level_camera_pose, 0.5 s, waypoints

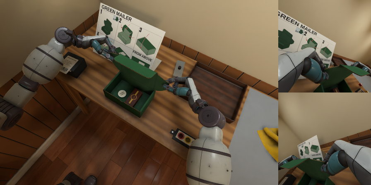R 153 654 408, -82 42 39, 42 -1 91, 0, tips 21 48 154, 24 72 155, 9 54 93. L -118 661 584, 68 42 -60, -66 0 -75, 0, tips 22 -46 154, 25 -67 156, 9 -55 92. Camera 832, 3 87 49, 100 -3 0
R538664352418542539542499591000t500500500i500500500m500500500 L470665396568542440434500425000t500500500i500500500m500500500

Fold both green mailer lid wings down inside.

Rt502521493i503483494m500500496 L471665396568542440434500425001t502476490i504524489m500500493
